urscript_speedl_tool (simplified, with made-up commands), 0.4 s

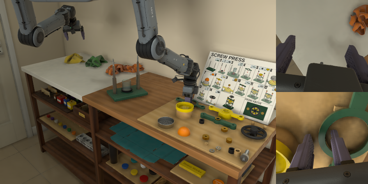R 262 621 1226, 0 100 0, 41 0 91, 33. L -414 328 1654, -2 83 56, 100 -2 7, 94. Base. Camera 648, -1 40 92, 100 2 0

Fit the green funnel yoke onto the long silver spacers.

right: speedl(in_tool([0.000, 0.000, 0.000, 0.00, 0.00, 0.00]), a=5)
right: rq_move(255)
left: speedl(in_tool([0.000, 0.000, 0.000, 0.00, 0.00, 0.00]), a=5)
left: rq_move(0)
set_base([0.000, 0.000, 0.000])
